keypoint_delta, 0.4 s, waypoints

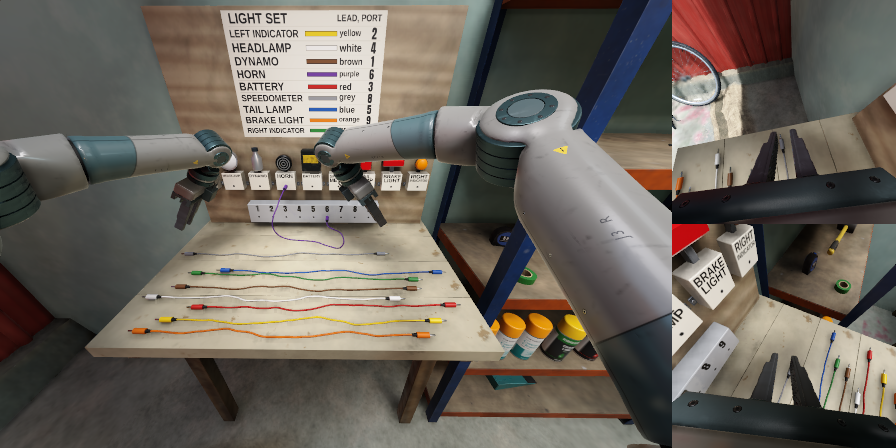R 129 329 580, 53 83 18, 28 3 -96, 23. L -448 336 570, -57 82 4, 7 0 100, 22. Base. Camera 449, 0 51 86, 100 0 0

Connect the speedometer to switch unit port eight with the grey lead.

R504571503523499459500496456 L494563497497499490503499490
